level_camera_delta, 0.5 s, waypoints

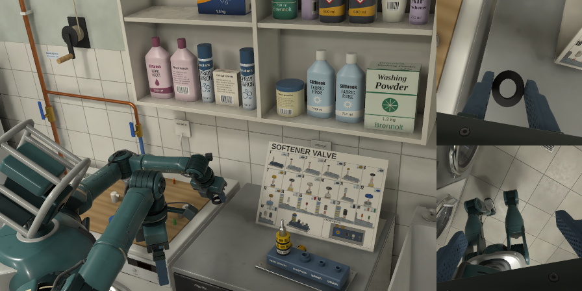R -196 747 911, 0 100 0, 20 0 -98, 110. L -86 955 1491, 23 87 44, 89 0 -46, 38. Base. Camera 1092, -4 45 89, 100 9 0

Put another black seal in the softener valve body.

R500500500 L641449356499555500497 B500500500
